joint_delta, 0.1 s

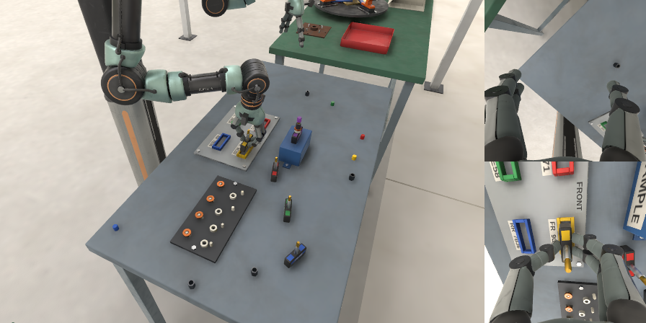R joints -22 8 115 16 -96 34, 283 -235 882, -6 14 -99, 86 -49 -12, 13, tips 0 -14 145, 12 16 146, -12 16 146. L joints 19 4 93 4 -111 108, 509 258 994, 0 0 -100, 31 -95 0, 126, tips 0 75 145, 12 -74 147, -12 -74 147. Torso joints 885. Base. Camera 215 -973 1512, 5 71 -70, 100 -8 0

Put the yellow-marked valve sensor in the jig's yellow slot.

R494479501463510484488t500511495i500491497m500490496 B500500500
